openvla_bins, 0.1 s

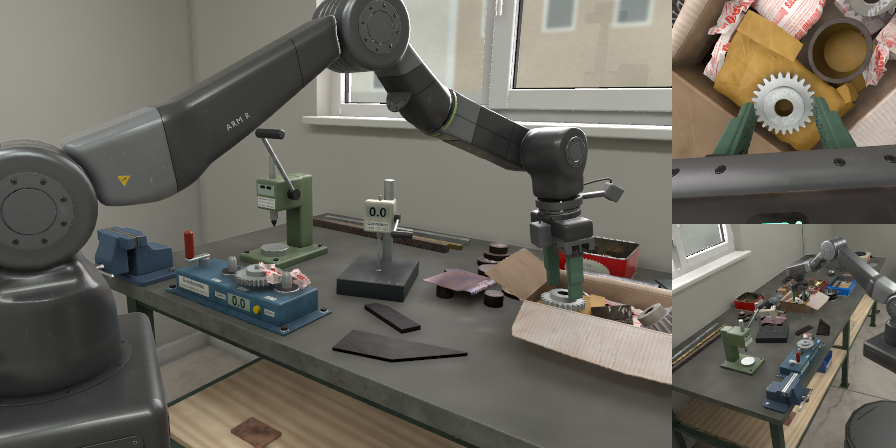R 379 101 873, 17 95 25, 12 23 -97, 56. Camera 384, 0 -97 -23

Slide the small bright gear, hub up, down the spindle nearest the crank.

128 128 128 128 128 128 130
